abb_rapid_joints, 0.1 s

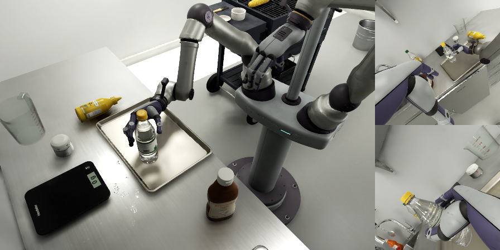R joints 2 40 111 -29 -57 85, 691 -166 113, 50 86 2, 86 -50 1, 74, tips 19 13 138, 27 105 140, 6 102 140, -17 108 137. L joints -54 7 98 -38 65 47, 390 42 288, 0 0 -100, -97 23 0, 106, tips 17 12 136, 28 -115 137, 5 -116 138, -18 -116 134. Camera 1025 349 768, -49 -49 -72, -70 72 -1
T_ROB_R: MoveAbsJ [2.1,39.9,111.0,-28.7,-57.2,85.3], vmax, fine, tool0;
T_ROB_R: g_MoveTo 73.7;
T_ROB_R: Set_thumb [19.3,13.1,138.0];
T_ROB_R: Set_index [27.4,105.0,140.1];
T_ROB_R: Set_middle [5.5,101.6,140.2];
T_ROB_R: Set_ring [-16.8,107.5,136.6];
T_ROB_L: MoveAbsJ [-53.6,6.6,98.3,-38.0,64.6,47.3], vmax, fine, tool0;
T_ROB_L: g_MoveTo 105.6;
T_ROB_L: Set_thumb [16.5,12.1,135.8];
T_ROB_L: Set_index [28.4,-114.9,137.3];
T_ROB_L: Set_middle [5.5,-115.6,137.8];
T_ROB_L: Set_ring [-17.6,-116.1,133.8];

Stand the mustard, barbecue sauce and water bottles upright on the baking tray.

T_ROB_R: MoveAbsJ [4.0,38.6,112.8,-31.4,-58.0,86.4], vmax, fine, tool0;
T_ROB_R: g_MoveTo 100.3;
T_ROB_R: Set_thumb [17.2,-6.9,137.0];
T_ROB_R: Set_index [27.9,112.5,138.0];
T_ROB_R: Set_middle [5.5,110.6,138.2];
T_ROB_R: Set_ring [-17.8,115.5,134.7];
